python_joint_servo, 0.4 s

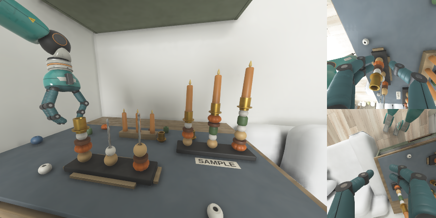R joints 126 56 -78 110 -64 91 150, 391 -70 294, 1 -1 -100, -36 93 -1, 34, tips 0 -26 146, 12 25 147, -12 25 147. L joints 73 143 -90 121 -54 63 6, 192 522 154, 1 -20 -98, 92 39 -7, 33, tips 0 25 146, 12 -24 146, -12 -24 147. Torso joints 451. Base. Head 46 11. Camera 170 67 249, 68 70 -19, 72 -70 0
right.servo_j([2.193, 0.981, -1.358, 1.917, -1.110, 1.591, 2.619])
right.gripper.move(0.034)
right.move_thumb(0.000, -0.026, 0.146)
right.move_index(0.012, 0.025, 0.147)
right.move_middle(-0.012, 0.025, 0.147)
left.servo_j([1.282, 2.501, -1.565, 2.105, -0.945, 1.097, 0.098])
left.gripper.move(0.033)
left.move_thumb(0.000, 0.025, 0.146)
left.move_index(0.012, -0.024, 0.146)
left.move_middle(-0.012, -0.024, 0.147)
torso.move(0.451)
base.move(0.000, 0.000, 0.000)
head.move(0.800, 0.193)

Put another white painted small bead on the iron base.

right.servo_j([2.192, 0.980, -1.359, 1.916, -1.111, 1.591, 2.619])
right.move_thumb(0.000, -0.026, 0.145)
right.move_middle(-0.012, 0.025, 0.146)
left.servo_j([1.059, 2.558, -1.717, 2.276, -0.980, 0.742, -0.017])
left.move_thumb(0.000, 0.026, 0.146)
left.move_index(0.012, -0.025, 0.146)
left.move_middle(-0.012, -0.025, 0.146)
